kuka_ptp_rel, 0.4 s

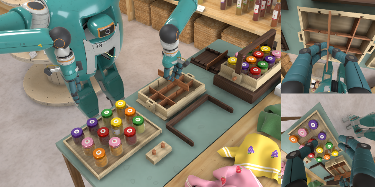R joints 87 92 -67 128 102 -85 -93, 358 -292 995, 0 1 -100, -86 50 0, 54, tips 0 -36 145, 12 35 146, -12 35 146. L joints 91 41 -76 90 -93 93 -18, 473 101 899, -6 14 -99, 5 -99 -15, 0, tips 0 7 145, 12 -8 146, -12 -7 146. Torso joints 469. Base. Camera 1193 -651 1711, -60 47 -65, 67 74 -8

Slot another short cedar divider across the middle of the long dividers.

R: GRIP(54.4)
L: PTP_REL {A1 0.37, A2 -1.89, A3 -0.31, A4 -1.13, A5 -0.65, A6 -0.32, A7 -2.39}
L: GRIP(0.2)
